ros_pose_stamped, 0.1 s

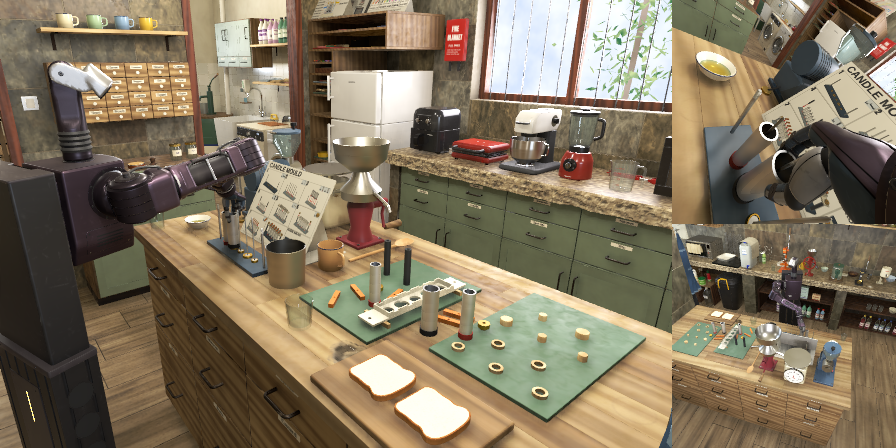R 566 54 1027, -1 2 -100, 96 29 -1, 32, tips 12 16 104, 20 61 105, 5 61 105, -9 36 47, -18 35 43. Base. Camera -520 -1079 1537, 79 52 -33, 54 -84 -1
pose: {position: {x: 0.5660, y: 0.0539, z: 1.0272}, orientation: {x: -0.595, y: -0.804, z: -0.005, w: 0.011}}
gripper: {position: 0.0318}
thumb: {thumb_x: 0.0121, thumb_y: 0.0165, thumb_z: 0.1044}
index: {index_x: 0.0203, index_y: 0.0610, index_z: 0.1053}
middle: {middle_x: 0.0050, middle_y: 0.0607, middle_z: 0.1051}
ring: {ring_x: -0.0089, ring_y: 0.0362, ring_z: 0.0472}
little: {little_x: -0.0183, little_y: 0.0355, little_z: 0.0429}
base: {forward: 0.0000, left: 0.0000, turn_left: 0.000}

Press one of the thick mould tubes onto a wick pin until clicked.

pose: {position: {x: 0.5668, y: 0.0544, z: 1.0227}, orientation: {x: -0.595, y: -0.803, z: -0.004, w: 0.010}}
gripper: {position: 0.0168}
thumb: {thumb_x: 0.0153, thumb_y: 0.0514, thumb_z: 0.0914}
index: {index_x: 0.0178, index_y: 0.0424, index_z: 0.0995}
middle: {middle_x: 0.0047, middle_y: 0.0436, middle_z: 0.0981}
ring: {ring_x: -0.0090, ring_y: 0.0364, ring_z: 0.0471}
little: {little_x: -0.0180, little_y: 0.0355, little_z: 0.0429}
base: {forward: 0.0000, left: -0.0001, turn_left: 0.000}
